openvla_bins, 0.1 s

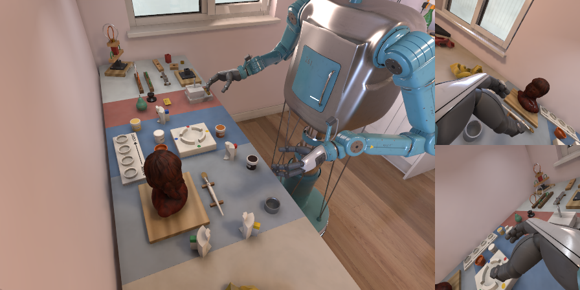R -8 -255 1129, -49 78 -38, -83 -27 49, 70, tips 15 5 124, 21 89 126, 4 91 125. L 198 43 800, -86 -3 50, 40 -64 65, 69, tips 15 -5 124, 21 -89 126, 4 -90 125. Base. Camera 759, 2 -75 -66

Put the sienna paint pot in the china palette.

136 141 133 138 135 130 186 128 128 128 128 127 128 128 125 128 127 128 147 122 135 123 185 128 128 128 128 129 128 128 130 128 128 128 128
